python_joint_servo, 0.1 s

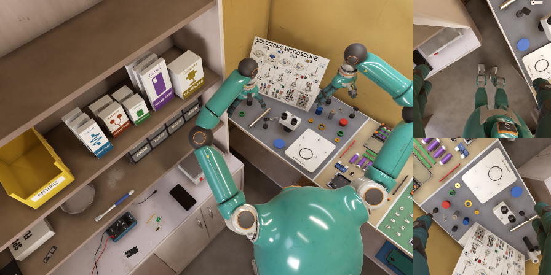R joints 146 76 -85 86 -57 115 138, 442 -252 390, 0 0 -100, 0 100 0, 126, tips 0 -75 146, 12 74 147, -12 74 147. L joints 136 51 -70 72 -66 115 -31, 496 107 367, 0 0 -100, 0 -100 0, 126, tips 0 75 145, 12 -74 147, -12 -74 147. Torso joints 427. Base. Camera -250 319 1350, 55 -2 -84, -17 -98 -9
right.servo_j([2.553, 1.318, -1.491, 1.508, -0.990, 2.001, 2.414])
right.gripper.move(0.126)
right.move_thumb(0.000, -0.075, 0.146)
right.move_index(0.012, 0.074, 0.147)
right.move_middle(-0.012, 0.074, 0.147)
left.servo_j([2.365, 0.887, -1.224, 1.257, -1.153, 2.007, -0.549])
left.gripper.move(0.126)
left.move_thumb(0.000, 0.075, 0.145)
left.move_index(0.012, -0.074, 0.147)
left.move_middle(-0.012, -0.074, 0.147)
torso.move(0.427)
base.move(0.000, 0.000, 0.000)

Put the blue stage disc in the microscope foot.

right.servo_j([2.555, 1.320, -1.490, 1.512, -0.989, 2.000, 2.417])
left.servo_j([2.366, 0.889, -1.223, 1.262, -1.152, 2.007, -0.546])
base.move(0.008, -0.008, 0.014)
